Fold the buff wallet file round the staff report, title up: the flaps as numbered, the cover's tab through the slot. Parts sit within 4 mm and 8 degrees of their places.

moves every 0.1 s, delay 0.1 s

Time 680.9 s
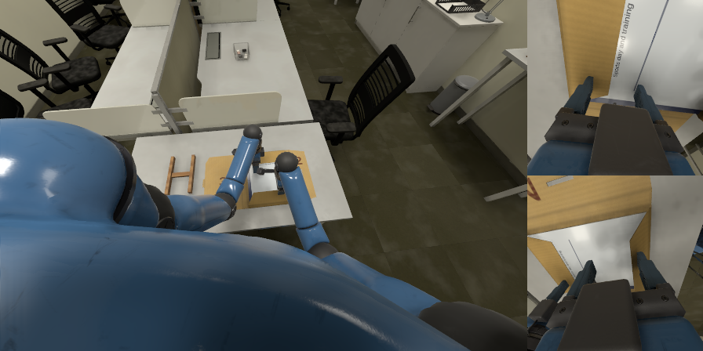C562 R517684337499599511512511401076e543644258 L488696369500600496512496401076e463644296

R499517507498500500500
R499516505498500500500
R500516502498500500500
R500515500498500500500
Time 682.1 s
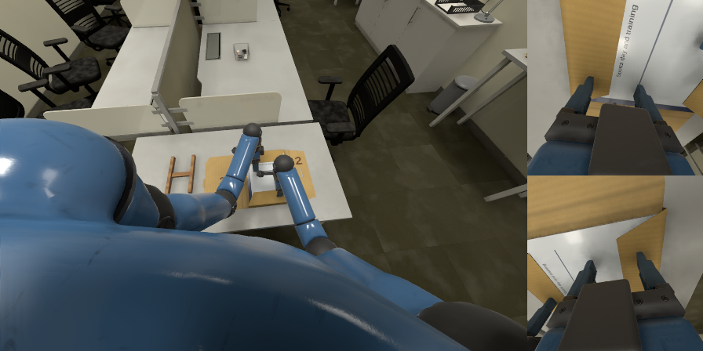C562 R517695337499600505512505401075e543644260 L487696372501600496512496401075e463643299

R503493495503500500500 L499506504
R506484493504500500500
R507480490504500500500
R505487493
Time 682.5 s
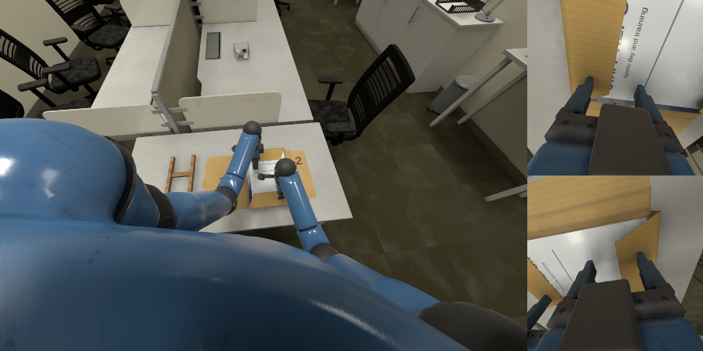C562 R518692333499600508512508401076e545646254 L487696374501600496512496401076e464642300

R502495498
R500500501500500500500
hold
hold
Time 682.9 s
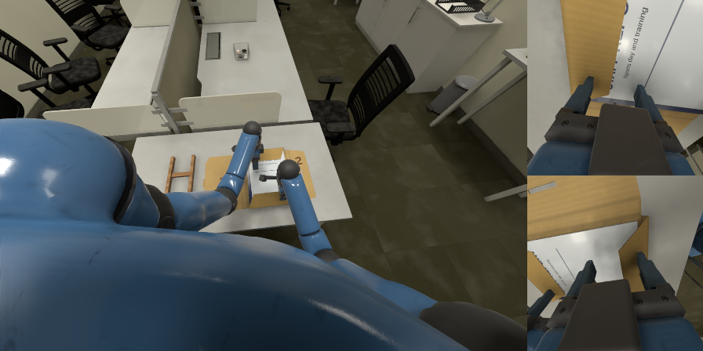C562 R519688331499599510512510401076e546647251 L487696374500600497512497401076e464642300

R507495492502500501518
R516491485
R531494489
R542499499499498499500
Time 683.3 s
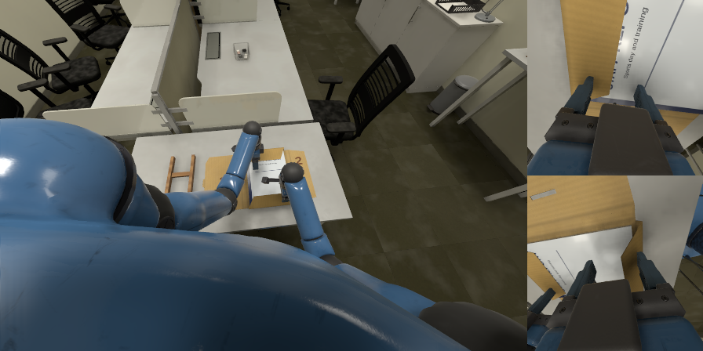C562 R525686327498599513512513402083e549648245 L487696374501600497512497401076e464642300

R541503508498490499500
R532505513498481499500
R520506514498476498500
R510506515499473498500
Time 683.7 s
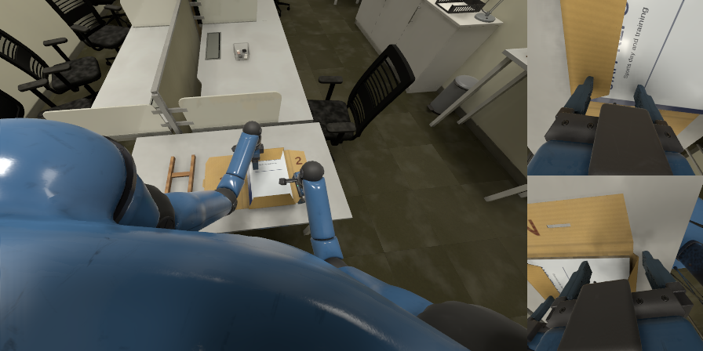C562 R539687329497599510527511404094e551648247 L487696374500600497512497401076e464642300

R506506515499472498500
R506505514499472499500
R507505514499472499500
R507506514500472499500
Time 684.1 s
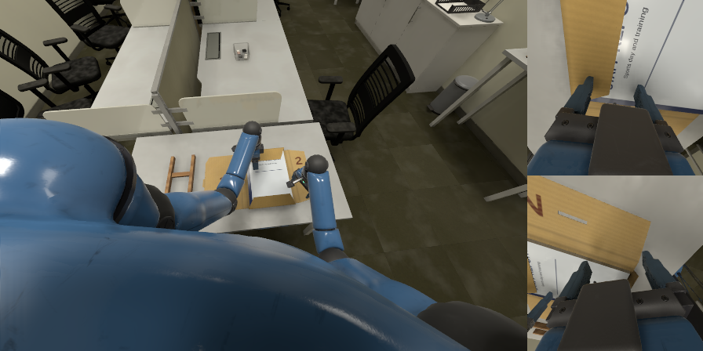C562 R543689335495600507564508423094e552646253 L487696374501600497512497401076e464642300

R507506514500472499500
R507506514499472498500
R507505515499471498500
R507506514499471499500
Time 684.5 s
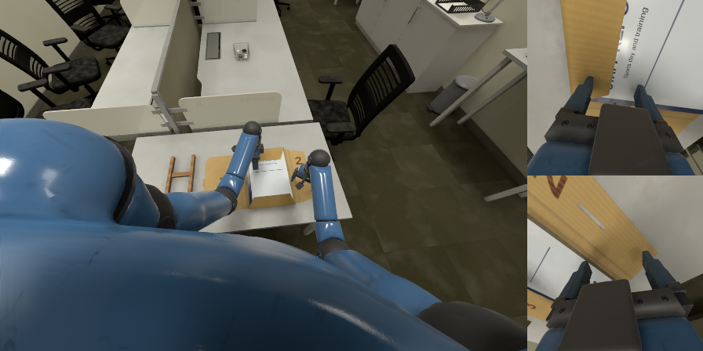C562 R546692341495600504590506457094e553644260 L487696374500600497512497401076e464642300

R507506514499472499500
R506507514499473499500
R505511511500479499500
R504514507500486499500
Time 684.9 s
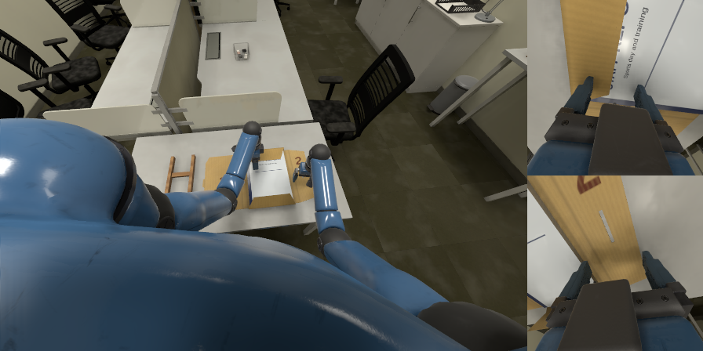C562 R550695348496600500600504503094e553641268 L487696374500600497512497401076e464642300

R502510504
R500503502500498500500
hold
hold
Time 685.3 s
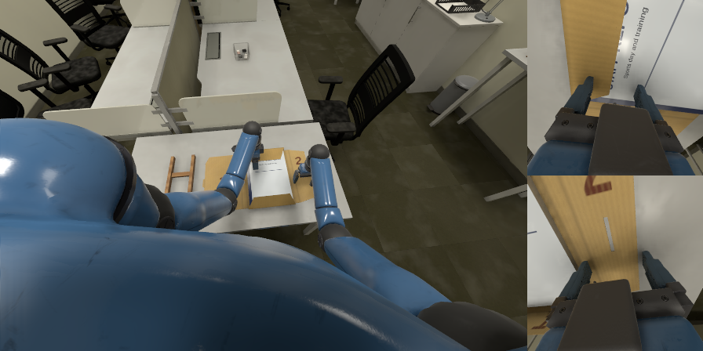C562 R550698349496600500599504512094e554640269 L487696374500600497512497401076e464642300

R500501500
hold
hold
hold
R499503501
